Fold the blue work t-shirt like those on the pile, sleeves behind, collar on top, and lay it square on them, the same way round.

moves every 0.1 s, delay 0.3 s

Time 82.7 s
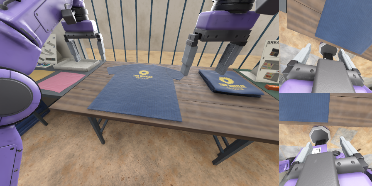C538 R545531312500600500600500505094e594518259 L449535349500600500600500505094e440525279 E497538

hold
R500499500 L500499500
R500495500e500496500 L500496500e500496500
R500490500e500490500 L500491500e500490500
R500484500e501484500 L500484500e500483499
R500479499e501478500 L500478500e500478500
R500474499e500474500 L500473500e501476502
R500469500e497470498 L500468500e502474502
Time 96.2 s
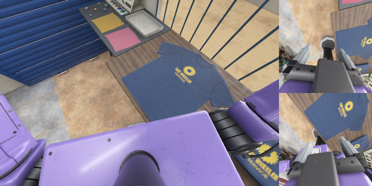C566 R531522325500600500598500521094e588509280 L431526347500600500598500521094e433516275 E488566

hold
hold
hold
hold
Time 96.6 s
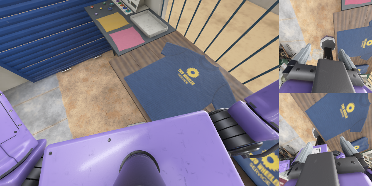C566 R531522324500600500598500521094e589509280 L431526347500600500598500521094e433516276 E488566

E499499
E484490
E457474
E428457
E413448
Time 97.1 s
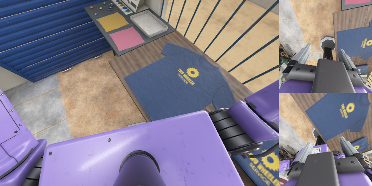C566 R531522324500600500598500521094e589509280 L431526347500600500598500521094e433516276 E488566

E422452
E448468
hold
hold
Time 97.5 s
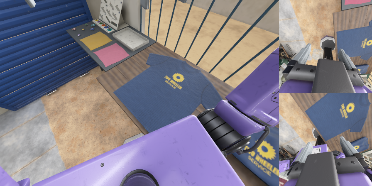C557 R506524327500600500589500546094e573511299 L404528322500600500589500546094e424519254 E473557

hold
hold
hold
hold
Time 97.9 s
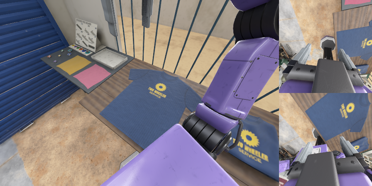C552 R494526326500600500582500557094e564513307 L393530307500600500582500557094e422521243 E465552

R501501502500501500466 L502501500500501500466
R503502506 L504503500
R506504513501503500500 L508506501500503500500
R509506519502504500500 L512508502500504500500
R512509527502506500500 L518512502500506500500
R515512534503507500500 L523516503500508500500
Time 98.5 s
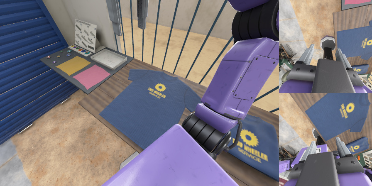C552 R494526326500600500582500557060e564513307 L393530307500600500582500557060e423520242 E465552

R518516543503509500500e511517519 L528521503500510500500
R521519549504510500500e512521522 L532525504501511500500
R523523555505512500500 L536529504501513500500
R525527559505513500500 L539533505500514500500
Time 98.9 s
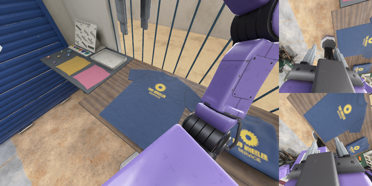C552 R497529334500600502585499552060e566515310 L398534308500600500585500552060e425515237 E465552

R526529561506514500500 L540535505500515500500
R526531562506515500500 L539537504500516500500
R526533561506515500500 L538537504500516500500
R525534559506515500500 L537538504500516500500
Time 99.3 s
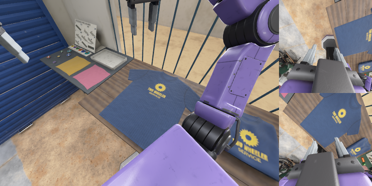C552 R504536350500600506591497541060e570522317 L409543309500600500592500540060e430510231 E465552

R524535556506515500500 L536538504500516500500
R523536554506515500500 L534539504500516499500
R522537553506515500500 L532539504500516499500
R521538551507514500500 L531539503500516499500
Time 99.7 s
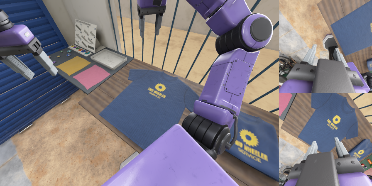C552 R513547372502599513597495523060e574533325 L423557311499600500598501521060e435508228 E465552

R520540549507514499500e502526514 L529540503500515500500
R520541547507515500500e502526513 L528541503500515500500
R519542545506515500500 L526541503500516500500
R519542543506515500500 L524541503500516500500
